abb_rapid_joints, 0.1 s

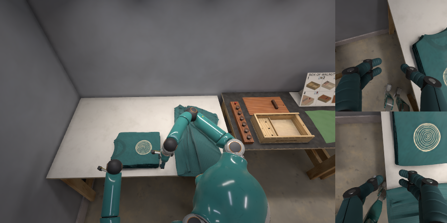R joints 115 41 -60 116 -92 99 -25, 416 17 187, 23 9 -97, 57 -82 6, 34, tips 0 -26 145, 12 25 146, -12 25 147. L joints 105 73 -60 99 -99 94 -23, 588 268 196, 32 10 -94, 30 -95 0, 41, tips 0 30 145, 12 -29 146, -12 -29 146. Torso joints 403. Base. Camera 117 369 1201, 37 -53 -76, -82 -57 -1
T_ROB_R: MoveAbsJ [114.5,40.9,-59.8,116.0,-91.8,98.7,-25.4], vmax, fine, tool0;
T_ROB_R: g_MoveTo 33.6;
T_ROB_R: Set_thumb [0.0,-25.9,145.4];
T_ROB_R: Set_index [11.5,24.9,146.4];
T_ROB_R: Set_middle [-11.5,24.6,146.6];
T_ROB_L: MoveAbsJ [105.0,73.0,-60.2,99.2,-98.7,93.9,-23.0], vmax, fine, tool0;
T_ROB_L: g_MoveTo 41.1;
T_ROB_L: Set_thumb [0.0,29.6,145.3];
T_ROB_L: Set_index [11.5,-28.5,146.5];
T_ROB_L: Set_middle [-11.5,-28.7,146.2];
Set_torso [403.5];
Set_base [0.0,0.0,0.0];

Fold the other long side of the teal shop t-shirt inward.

T_ROB_R: MoveAbsJ [115.5,36.6,-60.4,114.5,-92.1,98.1,-26.4], vmax, fine, tool0;
T_ROB_R: g_MoveTo 33.7;
T_ROB_R: Set_thumb [0.0,-26.2,145.0];
T_ROB_R: Set_index [11.5,25.3,146.5];
T_ROB_R: Set_middle [-11.5,25.4,146.6];
T_ROB_L: MoveAbsJ [103.9,75.4,-59.9,98.5,-99.1,93.5,-22.7], vmax, fine, tool0;
T_ROB_L: g_MoveTo 41.3;
T_ROB_L: Set_thumb [0.0,30.0,144.9];
T_ROB_L: Set_index [11.5,-28.7,146.4];
T_ROB_L: Set_middle [-11.5,-29.6,146.2];
Set_base [0.1,0.0,0.0];
